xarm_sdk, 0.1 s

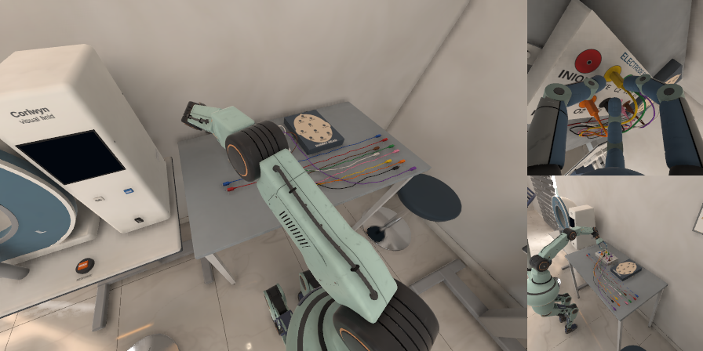R 663 41 77, 17 -61 -77, 20 -75 64, 25, tips 0 -21 147, 18 10 147, -18 10 147. Base. Head -22 52. Camera 46 182 629, 57 -23 -79, -37 -93 0
arm.set_servo_cartesian([663.3, 40.5, 76.7, 140.5, -0.1, 15.0])
arm.set_gripper_position(152)
arm.move_thumb(0.0, -21.4, 147.5)
arm.move_index(17.6, 10.0, 146.5)
arm.move_middle(-17.8, 9.9, 146.9)
base.move(0.0, 0.0, 0.0)
head.move(-21.9, 52.0)

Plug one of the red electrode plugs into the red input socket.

arm.set_servo_cartesian([652.0, 51.1, 86.2, 144.9, -0.8, 14.0])
arm.set_gripper_position(148)
arm.move_thumb(0.0, -20.5, 146.4)
arm.move_index(17.6, 9.8, 146.6)
arm.move_middle(-17.8, 10.5, 147.0)
base.move(0.0, -0.2, 0.0)
